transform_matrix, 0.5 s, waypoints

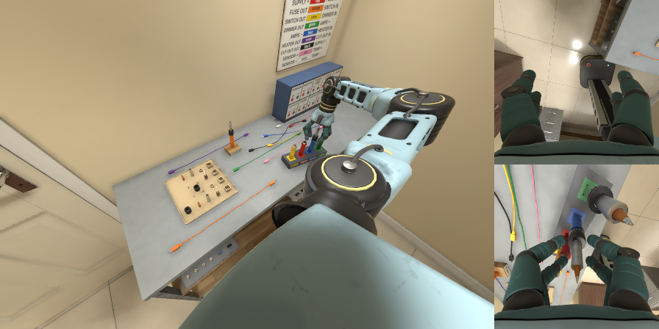R 218 -692 135, 0 14 -99, -100 4 0, 29, tips 18 -22 131, 19 23 131, -19 22 131, -19 -22 131. L 391 268 328, 0 0 -100, 0 -100 0, 112, tips 19 66 131, 19 -66 131, -19 -66 131, -19 66 131. Base. Head -52 50. Camera 100 -62 619, 40 -51 -76, -78 -62 0
right matrix: -0.036 -0.999 0.005 0.218 -0.990 0.036 0.139 -0.692 -0.139 0.000 -0.990 0.135; gripper: 0.029; thumb: 0.018 -0.022 0.131; index: 0.019 0.023 0.131; middle: -0.019 0.022 0.131; ring: -0.019 -0.022 0.131
left matrix: 1.000 0.001 -0.002 0.391 0.001 -1.000 0.000 0.268 -0.002 0.000 -1.000 0.328; gripper: 0.112; thumb: 0.019 0.066 0.131; index: 0.019 -0.066 0.131; middle: -0.019 -0.066 0.131; ring: -0.019 0.066 0.131
base: 0.000 0.000 0.000
head: -0.901 0.864

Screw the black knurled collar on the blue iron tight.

right matrix: 0.441 -0.896 -0.047 0.209 -0.891 -0.443 0.095 -0.693 -0.106 0.000 -0.994 0.134; gripper: 0.019; thumb: 0.018 -0.017 0.131; index: 0.019 0.018 0.131; middle: -0.019 0.017 0.131; ring: -0.019 -0.017 0.131
left matrix: 1.000 0.001 -0.003 0.391 0.001 -1.000 0.000 0.268 -0.003 0.000 -1.000 0.328
head: -0.899 0.865
